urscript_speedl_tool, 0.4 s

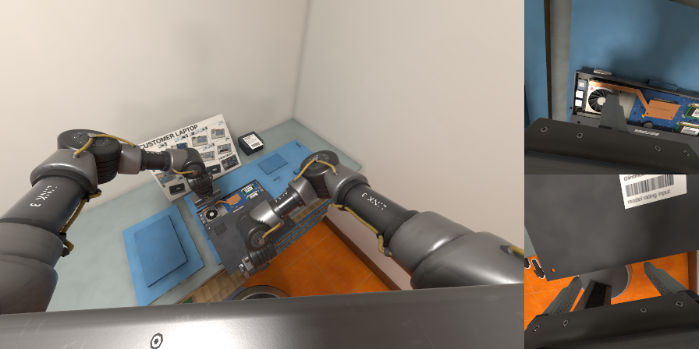R -23 717 162, -8 99 11, 81 0 58, 110. L -228 707 378, 0 100 0, 82 0 58, 0. Base. Camera 1591, 0 78 62, 100 0 0

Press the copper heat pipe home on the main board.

speedl(in_tool([0.001, -0.002, 0.001, 0.00, 0.00, 0.00]), a=5) # right
rq_move(0) # right
speedl(in_tool([0.004, -0.026, 0.030, 0.00, 0.00, 0.00]), a=5) # left
rq_move(254) # left
set_base([0.000, 0.000, 0.000])
